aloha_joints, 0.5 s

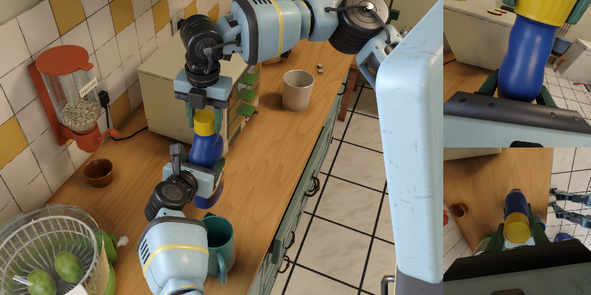R joints -39 144 59 81 -60 88 125, 530 -262 1181, 0 1 -100, -100 -3 0, 48. L joints 91 -8 -83 50 137 -38 111, 529 -262 1068, -4 -95 -31, -100 4 0, 65. Torso joints 487. Camera 263 362 1784, 24 -66 -71, -94 -34 -1
[1.586, -0.135, -1.449, 0.871, 2.386, -0.662, 1.935, 0.59, -0.674, 2.516, 1.032, 1.413, -1.045, 1.529, 2.181, 0.44, 0.487]

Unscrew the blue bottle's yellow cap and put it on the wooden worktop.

[1.589, -0.133, -1.447, 0.874, 2.387, -0.671, 1.932, 0.56, -0.725, 2.492, 1.136, 1.415, -1.111, 1.584, 1.272, 0.40, 0.486]
